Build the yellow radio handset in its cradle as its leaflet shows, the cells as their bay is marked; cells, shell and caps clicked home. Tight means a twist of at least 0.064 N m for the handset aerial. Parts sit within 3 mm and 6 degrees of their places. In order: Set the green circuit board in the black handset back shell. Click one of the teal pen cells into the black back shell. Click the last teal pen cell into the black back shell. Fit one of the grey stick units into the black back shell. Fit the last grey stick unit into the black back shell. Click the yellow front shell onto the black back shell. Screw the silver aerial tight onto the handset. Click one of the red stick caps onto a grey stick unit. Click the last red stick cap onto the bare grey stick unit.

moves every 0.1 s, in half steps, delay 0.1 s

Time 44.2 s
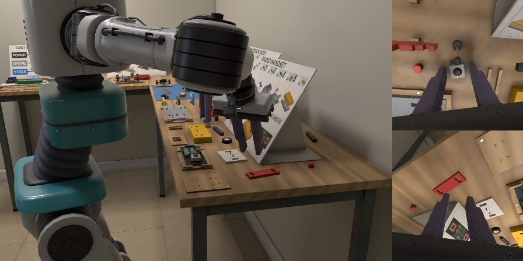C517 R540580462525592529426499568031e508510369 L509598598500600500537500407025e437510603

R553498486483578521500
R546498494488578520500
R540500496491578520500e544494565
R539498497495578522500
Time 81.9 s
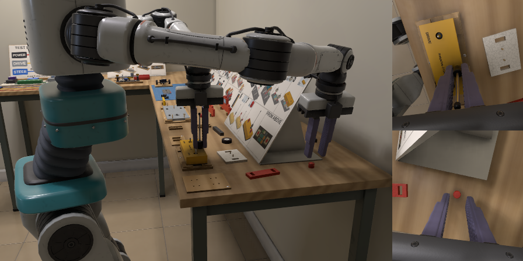C517 R579590477495598520598500522031e529517411 L502589495500600500599500489015e474503563

L500498500500608500500
L500498500500608500500
L500500500500608500500
L502500499500608500500
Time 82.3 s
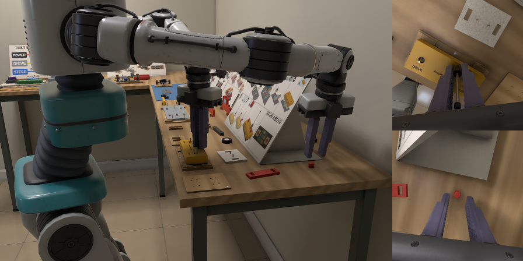C517 R579590477495598520598500522031e529517411 L502589495500600500550500414015e474504563

L502498499500608500500
L503498500500608500500
L501500502500608500500
L501500502502608499500
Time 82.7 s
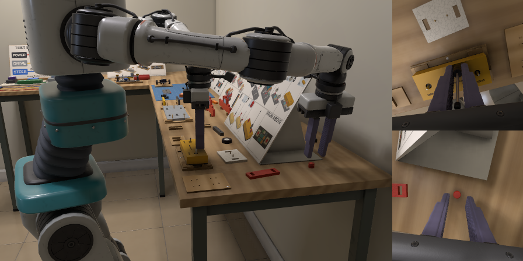C517 R579590477495598520598500522031e529517411 L502589495499600500481499402015e474505563

L501500502502606499500
L501500502500596500500
L500498500500580500510
L500498500500548497509
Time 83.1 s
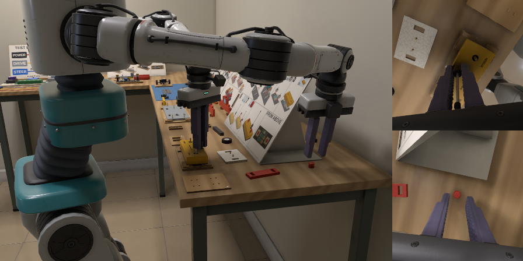C517 R579590477495598520598500522031e529517411 L502589495499600500421499439015e474505563

hold
hold
hold
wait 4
L500500500500466503500
